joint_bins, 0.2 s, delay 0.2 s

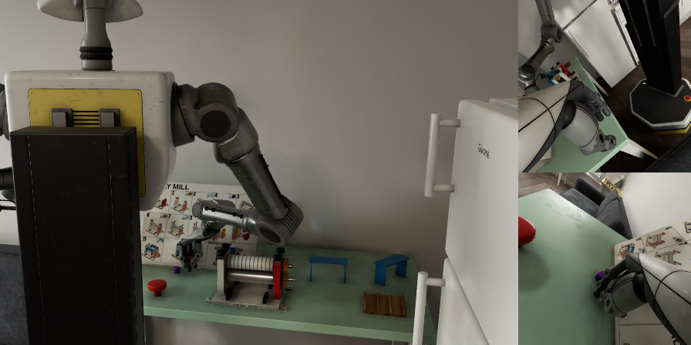R joints 24 30 -44 89 53 -52 -25, 586 -133 23, 0 0 -100, 46 89 0, 0, tips 20 55 127, 29 53 132, 5 44 125, -11 44 64. L joints 14 59 -35 121 89 -74 -68, 402 268 132, 0 0 -100, 34 94 -1, 36, tips 14 -25 134, 26 -77 136, 6 -77 135, -11 -43 71. Torso joints 923. Base. Camera -1052 -299 707, 98 -3 -21, -3 -100 1

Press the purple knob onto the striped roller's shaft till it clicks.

126 132 132 132 132 126 131 12 127 116 134 130 134 131 129 134 131 128 127 131 128 128 128 128 128 128 128 88 128 128 128 128 128 128 128 128 128 128 128 128 128 128 128 128
